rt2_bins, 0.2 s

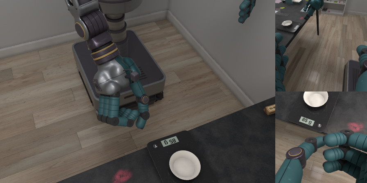R 905 -246 90, 60 20 -78, 31 -95 -1, 0, tips 0 0 232, 37 18 173, 0 18 173, -37 18 173. L 610 236 282, 25 -88 -40, -96 -27 0, 202, tips 0 120 232, 37 -117 234, 0 -117 234, -37 -117 234. Camera 1335 -464 823, -58 28 -77, 41 91 3

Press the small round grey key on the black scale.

0 132 131 127 128 128 128 255 128 128 128 128 128 128 128 128 128 128 128 128 128 128 128 128 128 128 0 128 128 128 128 128 128 128 128 128 128 128 128
